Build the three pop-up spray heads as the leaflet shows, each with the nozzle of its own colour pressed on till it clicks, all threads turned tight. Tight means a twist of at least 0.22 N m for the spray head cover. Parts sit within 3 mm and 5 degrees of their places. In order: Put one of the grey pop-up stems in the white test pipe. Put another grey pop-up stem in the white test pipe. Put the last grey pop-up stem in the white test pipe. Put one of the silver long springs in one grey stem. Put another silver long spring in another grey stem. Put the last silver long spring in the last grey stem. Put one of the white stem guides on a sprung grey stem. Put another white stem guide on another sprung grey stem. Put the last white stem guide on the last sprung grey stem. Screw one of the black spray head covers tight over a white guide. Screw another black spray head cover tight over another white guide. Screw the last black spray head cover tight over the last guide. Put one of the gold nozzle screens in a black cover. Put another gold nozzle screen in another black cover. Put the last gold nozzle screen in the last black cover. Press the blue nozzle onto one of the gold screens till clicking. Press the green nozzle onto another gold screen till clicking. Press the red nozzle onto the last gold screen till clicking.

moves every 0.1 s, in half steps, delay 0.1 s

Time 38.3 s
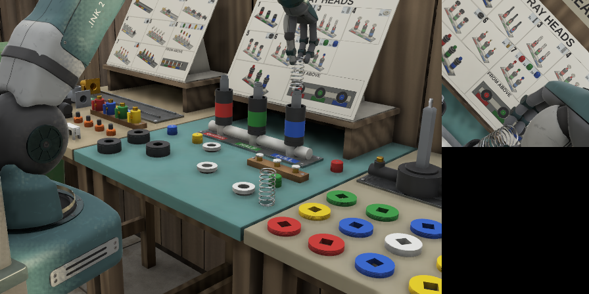C518 R540545539500600500565500576025t515525624i524565625m507565626e466482448

hold
hold
R500500500501498498500
R498500499
R498500499501496498500
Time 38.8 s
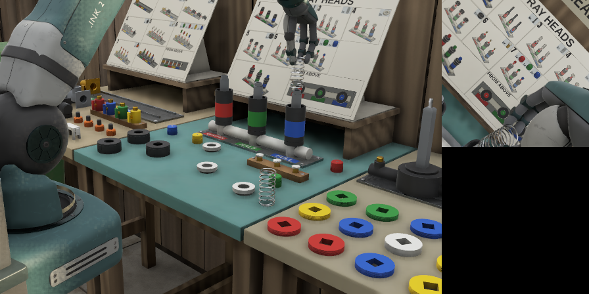C518 R540545539501600500565499576025t515525624i524565625m507565626e466482448

R500502500501496496500
R500502500501496496500
hold
R498502499499496498500
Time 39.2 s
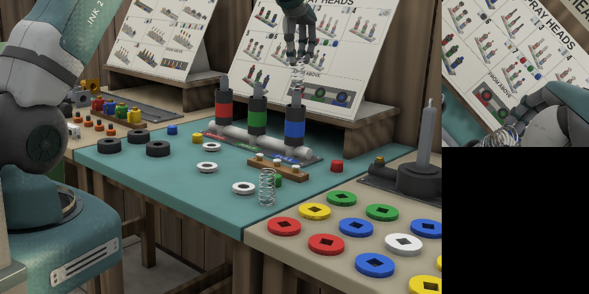C518 R540545539503600501563498578025t515525624i524565625m507565626e466481447

hold
R500506500501498498500
R500514500
R500528500
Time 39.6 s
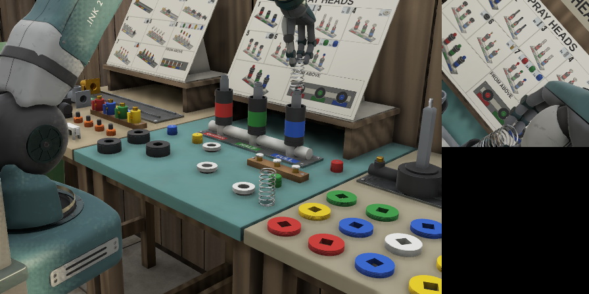C518 R539546539505600500561497579025t515525624i524565625m507565626e465481447

R500548500
R500564500
R500574500
R500574500
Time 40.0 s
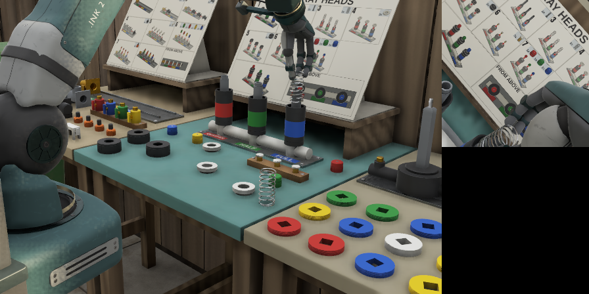C518 R539555539505600500561497579025t515525624i524565625m507565626e466482448

R500560500
R500540500
R500520500
hold
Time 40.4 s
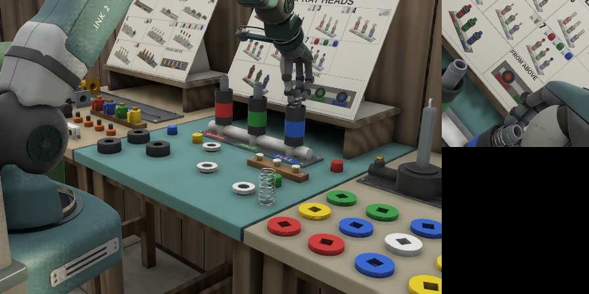C518 R539567539505600500561497579025t515525624i524565625m507565626e469484451

hold
R499500498
hold
R500500500
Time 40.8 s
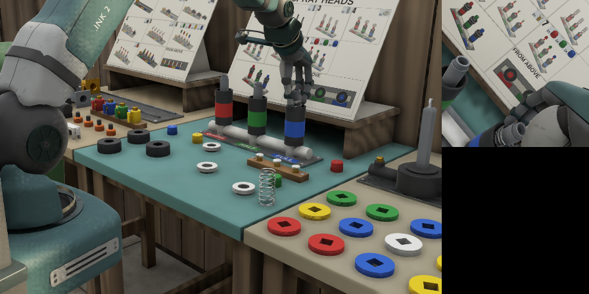C518 R539568539505600500561497579025t515525624i524565625m507565626e469485451

Rt502511498i499494498m500495498
Rt500504499i500498499m500498499
R500502500t500499500i500501500m500501500
Rt500497500i500504500m500503500
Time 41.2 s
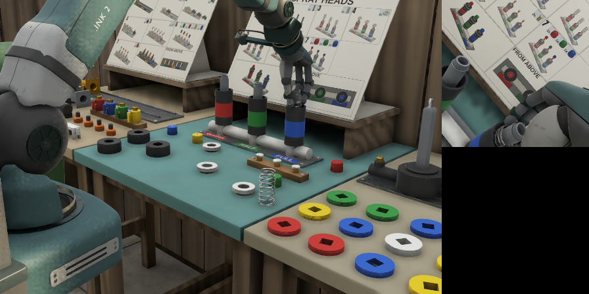C518 R539568539505600500561497579027t515524624i524566625m507565626e469485451

R500496500t500495500i500505500m500505500
R500474500t500487500i500516500m500517500
R500452494t500490500i500512500m500514500
R491444471500502500500t500495500m500509500
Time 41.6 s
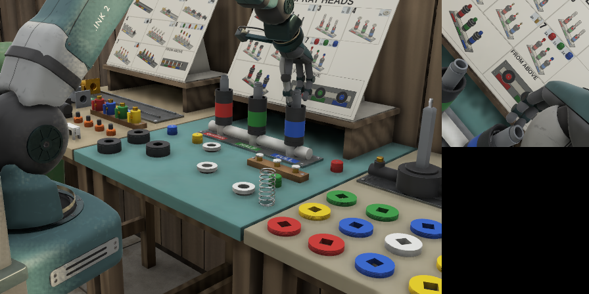C518 R539565539505600501561497579045t515516624i524576625m507576626e468484451

R484450442500504500500
R475478415499508502500
R471510399499510504500
R470532393499512504500
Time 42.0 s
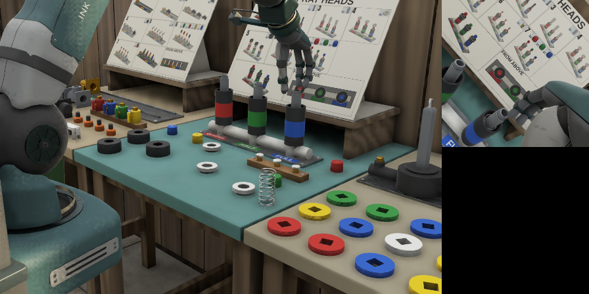C518 R535558526504600501564497576052t515513624i524580625m507581626e462477442

R471538391499514504500
R471542391499514504500
R472544393499514502500
R474546396499514502500
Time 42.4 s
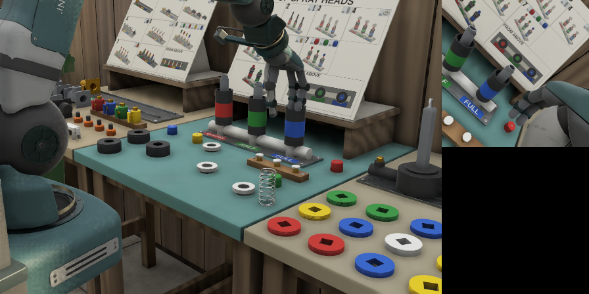C518 R528566504502600501571498570052t515513624i524581625m507581626e454471430

R472548395499514504500
R473550398499516504500
R476550403499516504500
R482542425499512502500
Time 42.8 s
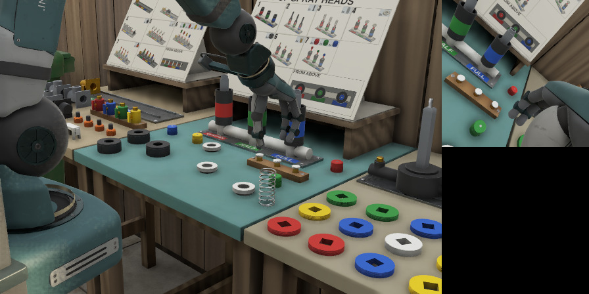C518 R522576484501600501579499562052t515513624i524581625m507581626e448468421

R488532449498508501500
R496518474
hold
hold
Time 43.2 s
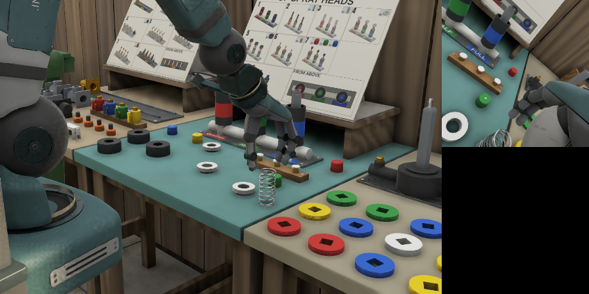C518 R519582475500600500582500558052t515513624i524581625m507581626e446467419

R501500498
R501502498t500506500i500495500m500494499
R502510499
R502520501i500495500
R500524500t500504500i500495500m500495500
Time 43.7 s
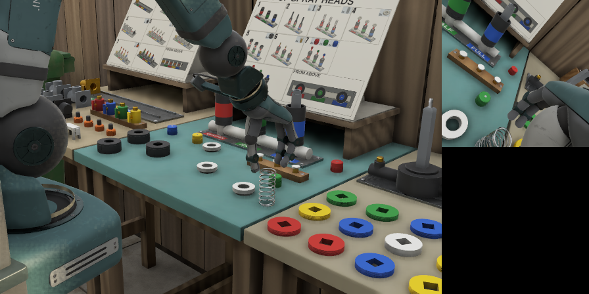C518 R520583474500600500582500558043t515518624i524576625m507576625e447467419

R500520500t500504500i500495500
R500512500t500504500i500495500m500496500
Rt500504500i500495500m500495500
Rt500504500i500495500
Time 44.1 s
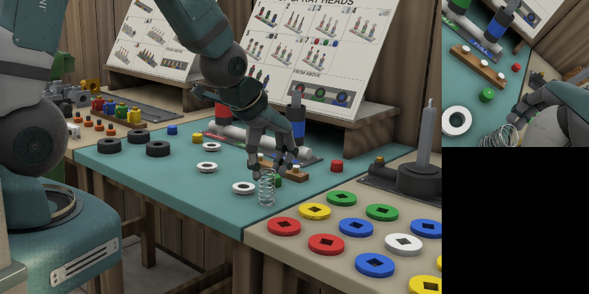C518 R520587474500600500582500558034t515522624i524571625m507571625e450468421

Rt500504500i500495500m500496500
Rt500505500i500495500m500496500
Rt500500499i499500500m500495500
Rt500504499i499499500m500499500
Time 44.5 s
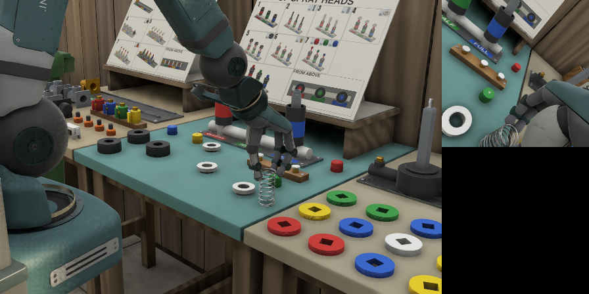C518 R520587474500600500582500558028t515524625i524567626m507567625e450468421

R499498502t501510498i499496499m500498499
R499484510t501514497i500494498m500497498
R500466523500496500500t501510498i500495499
R500452548500490500500t501510498i499494498m499495498
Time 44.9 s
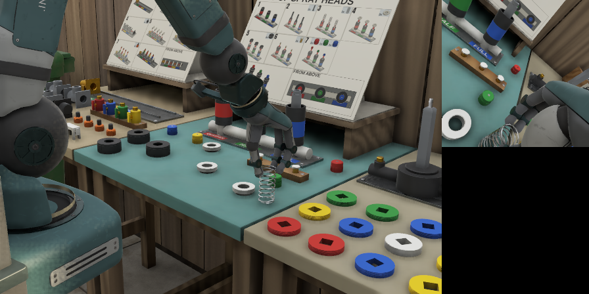C518 R520584476500600500582500558026t515526624i524567625m507567625e449468421

R498444572500486500500t501509498i499494499
R497442588500484500500
R496444594500482500500
R495448596500482500500
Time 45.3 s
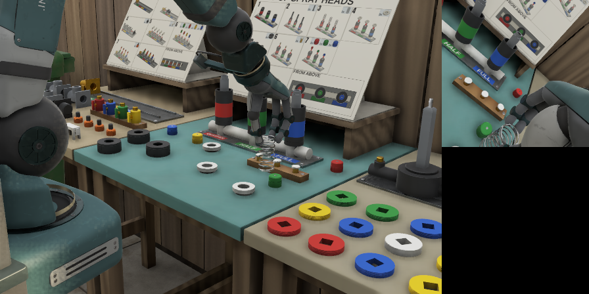C518 R520573490500600500575500566026t515526624i524567626m506566625e447468422

R495450598502484501500
R497450598502486501500t501512497i499493498
R495452598502486501500t502513497m500495498
R494454600500486500500i499492498
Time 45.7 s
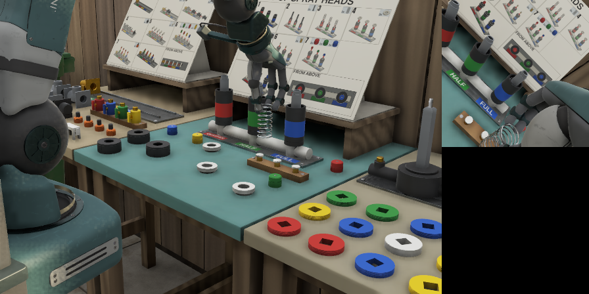C518 R520563510500600500567500574026t515526624i524566626m506566625e450469427

R494454600502486501500t502513497
R496456600502488499500
R496456600502488499500
R496458600500488500500
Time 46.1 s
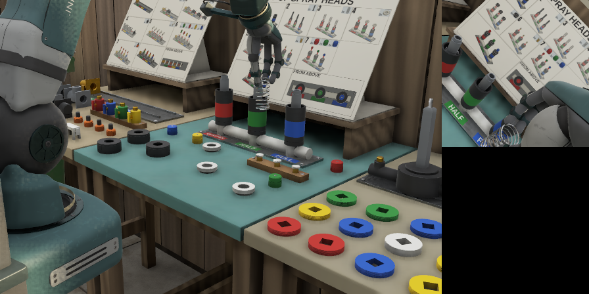C518 R520553530500600500560500580025t515526624i525566626m506566625e454473436

R496460600500490500500
R494466600502490501500
R494472594502492499500
R497484574502494501500
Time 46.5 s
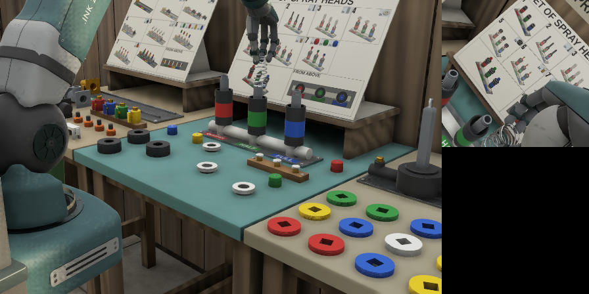C518 R520546550500600499554501584025t515526624i525566626m506566625e459479449

R497498549502496501500
R498502524
hold
hold
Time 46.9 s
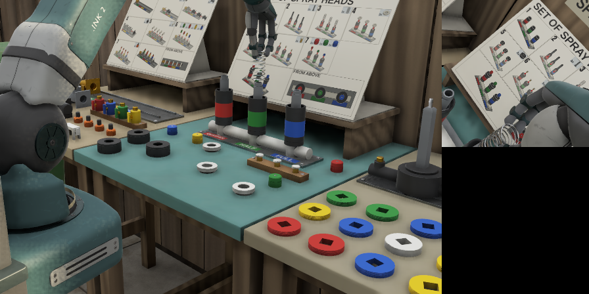C518 R519545559500600500552500586025t515526624i525566626m506566625e462486457

hold
R500502500502498499500
R500504500
R499508498502500499500
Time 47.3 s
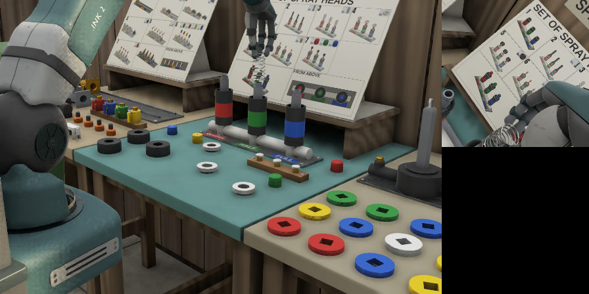C518 R519545559501600501551499586025t515526624i525566626m506566625e462485457

R499512498502500499500
R500518500
R500528500
R500548500
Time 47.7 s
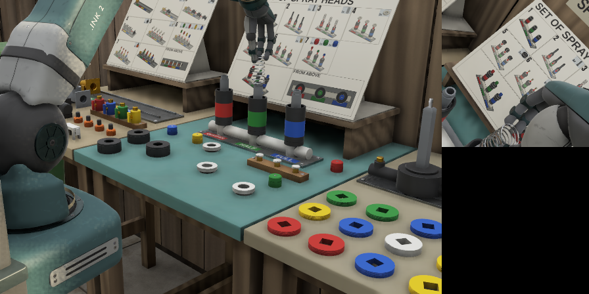C518 R519548559501600502551497586025t515526624i525566626m506566625e462485456

R500564500
R500574500
R500572500
R501556498
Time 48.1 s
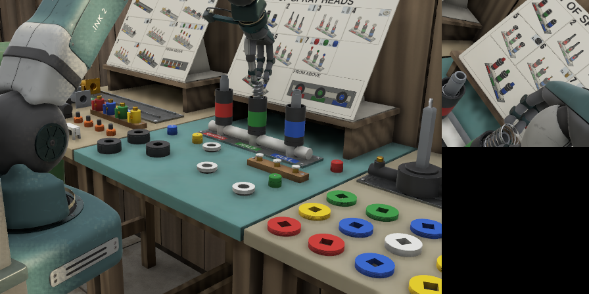C518 R519561559501600502551498586025t515526624i525566626m506566625e463486458

R500538500
R500520500
hold
hold
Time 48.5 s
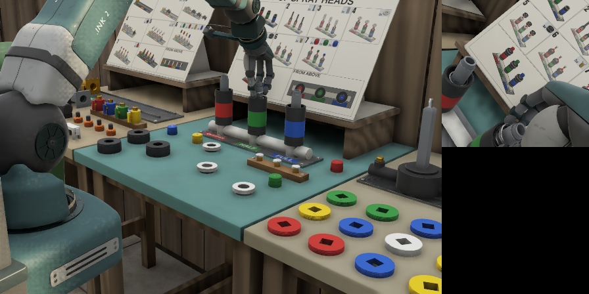C518 R519568559501600502551498586025t515526624i525566626m506566625e464488460

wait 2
R500500500t501510498i498494498m500497499
R500502500t500503500i499498500m500499500
Rt500499500i500501500m500501500
R500496500t500497500i501503500m500503500
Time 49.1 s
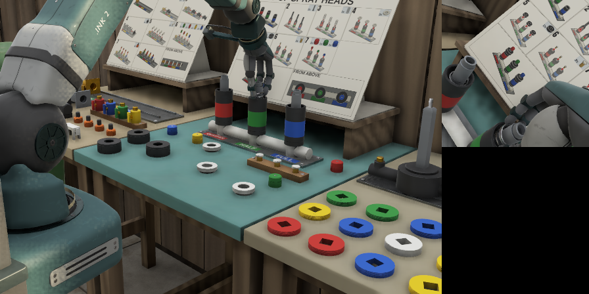C518 R519569559501600502551498586027t515525625i524567626m506567625e464488460

R500474500t500495500i501505500m500505500
R499452496t501483499i500519499m500518500
R497438472500502500500t501484500
R494442445500504500500t500489500i499513500
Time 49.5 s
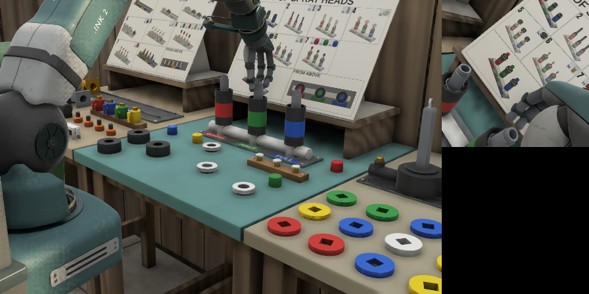C518 R519562559501600502551497586048t515515624i525578626m506578625e463487459

R491474417500506500500t500496500i499504500
R489514400498508501500
R489542394498508501500
R488550396498508501500
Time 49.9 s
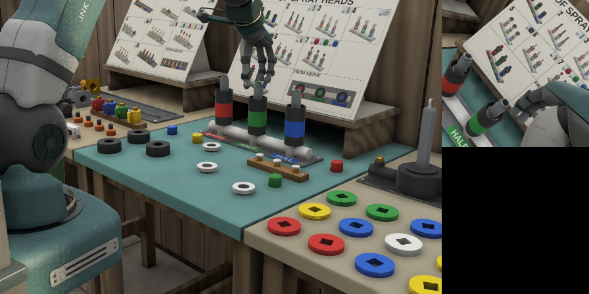C518 R517560541501600502555498583063t515508624i524586625m506586625e458478447

R488554396498510501500
R490558398498510501500
R490562398498510501500
R489562400498510501500
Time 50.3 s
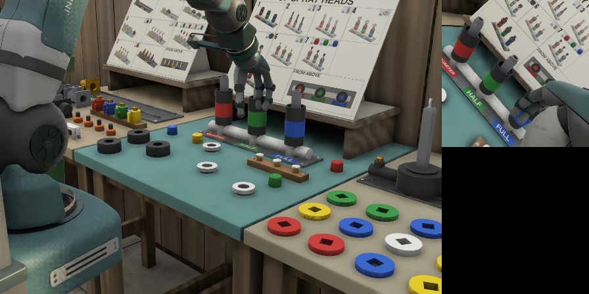C518 R513571520501600501561498579063t515508624i524586625m506586625e454472436

R491564400498512501500
R492566403498512501500
R492566405498512501500
R490564411500512500500
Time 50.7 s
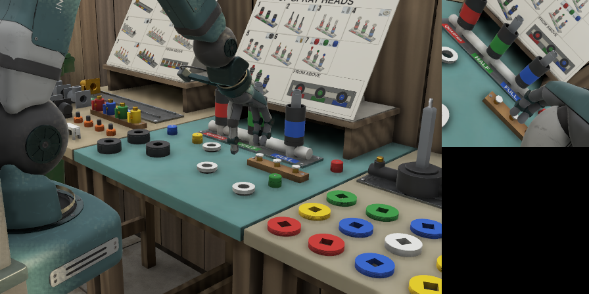C518 R511584500500600500567500574063t515508624i524586625m506586625e452470430

R494554430500510500500
R498542452498508501500
R500522477
hold
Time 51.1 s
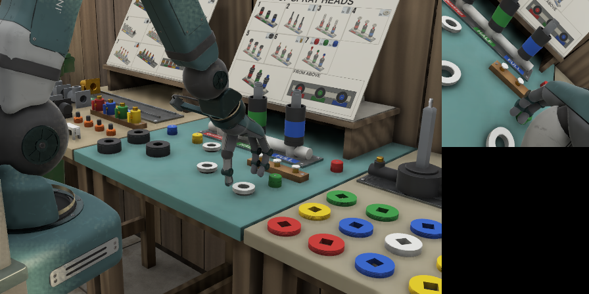C518 R509595488500600500572500569063t515508624i524586625m506586625e454470429

hold
R502500499
R502502499t500506500i500495500m501495500
R502516501
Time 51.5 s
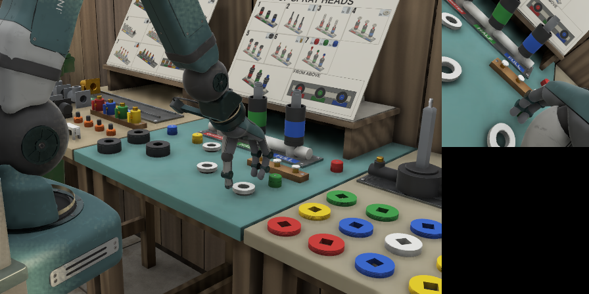C518 R509595487500600500572500569063t515508624i524586625m506586625e454470429

R502528501t500506500i500495500
R502524501t500505500i500495500m500495500
R502510501t500504500i500495500
Rt500504500i500495500m500495500
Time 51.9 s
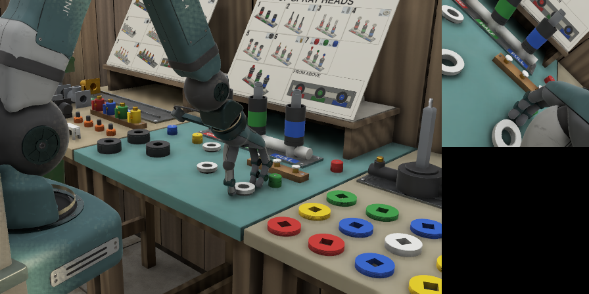C518 R509599487500600499572501569049t515515624i524579625m507579625e457472432

Rt500504500i500495500m500496500
Rt500504500i500495500m500496500
Rt500504500i500495500m500496500
Rt500504500i500495500m500496500
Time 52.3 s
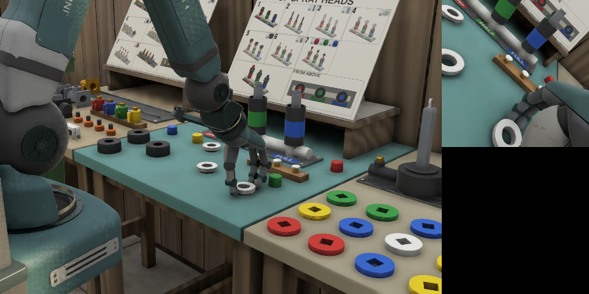C518 R509599487500600500572501569040t515519624i524573625m507574625e457472432

Rt500499500i500499500m500496500
Rt500503500i500499500m499500500
R500496500t500508498i500497499m500499499
R503480505t501513498i499495499m500497499
R507458512m500496499
